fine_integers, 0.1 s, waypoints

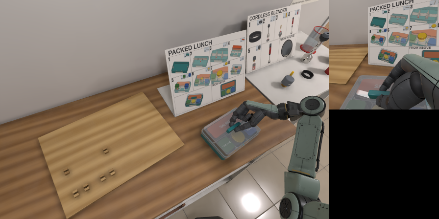R 524 44 961, -34 62 -71, 90 44 -5, 1, tips 19 42 149, 22 69 150, 8 54 76, -13 52 68. Camera 142 408 1605, 58 -10 -80, -7 -99 8
52446,4430,96143,-12957,-20369,-4782,69,1890,4188,14851,2155,6918,14999,820,5415,7572,-1342,5195,6778

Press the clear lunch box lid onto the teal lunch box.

52417,4340,96266,-12951,-20376,-4782,303,1881,4033,14779,2136,7131,14990,813,5385,7640,-1341,5203,6780
